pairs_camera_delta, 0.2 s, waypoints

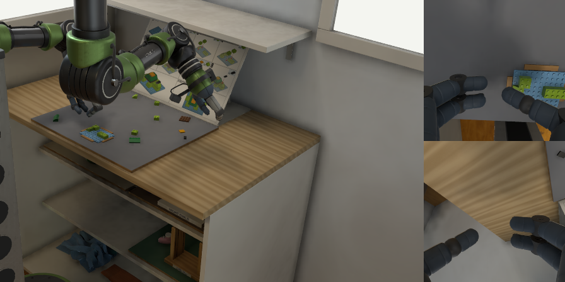R 10 -68 1519, 37 69 61, -44 -45 78, 35, tips 0 -27 129, 12 26 130, -12 26 130. L -374 -79 1677, -7 86 50, 74 38 -55, 16, tips 0 17 129, 12 -16 131, -12 -17 130. Base. Camera 779, 8 -88 -46

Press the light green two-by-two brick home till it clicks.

R: position x=+0 y=+0 z=+0 grip=+1 thumb thumb_x=+0 thumb_y=+0 thumb_z=+0 index index_x=+0 index_y=+0 index_z=+0 middle middle_x=+0 middle_y=+0 middle_z=+0 | L: position x=-5 y=-3 z=+1 rotation rx=-1.5 ry=-3.3 rz=-0.5 grip=-1 thumb thumb_x=+0 thumb_y=+0 thumb_z=+0 index index_x=+0 index_y=+0 index_z=+0 middle middle_x=+0 middle_y=+0 middle_z=+0
